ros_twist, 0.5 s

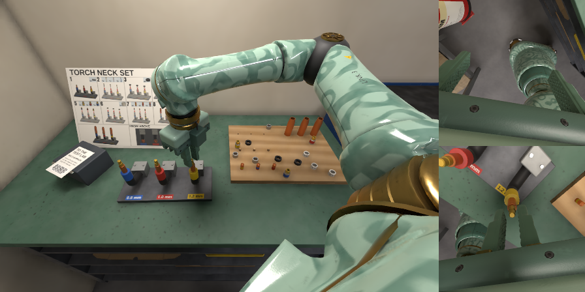R 443 -199 165, 0 -1 -100, 26 -97 1, 18. L 383 290 298, 0 0 -100, 0 -100 0, 110. Base. Head -40 44. Camera 155 -53 514, 55 -46 -69, -64 -77 0

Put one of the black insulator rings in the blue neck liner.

right_twist: {linear: {x: 0.013, y: -0.086, z: 0.035}, angular: {x: 0.00, y: 0.00, z: 0.01}}
right_gripper: {position: 0.018}
left_twist: {linear: {x: 0.000, y: 0.000, z: 0.000}, angular: {x: 0.00, y: 0.00, z: 0.00}}
left_gripper: {position: 0.110}
cmd_vel: {linear: {x: 0.000, y: 0.000}, angular: {z: 0.000}}
head: {pan: 0.00, tilt: 0.00}
